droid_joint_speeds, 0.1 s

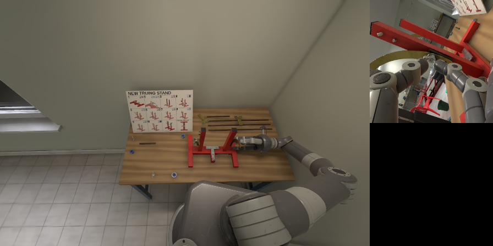R joints 64 104 50 66 -38 118 -12, 489 -55 147, -20 98 6, 33 13 -94, 8, tips 0 -17 176, 30 105 172, 0 15 178, -30 95 176. Torso joints 974. Base. Camera 9 172 980, 54 12 -83, 22 -98 0

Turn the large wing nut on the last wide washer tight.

[0.22, 0.31, 0.48, 0.02, -0.51, 0.02, -1.59, 0.95, 0.000, 0.000, 0.000, 0.000, 0.000, 0.000, 0.000, 0.000, 0.000, 0.000, 0.000, 0.000, 0.000, 0.000, 0.000, 0.00]
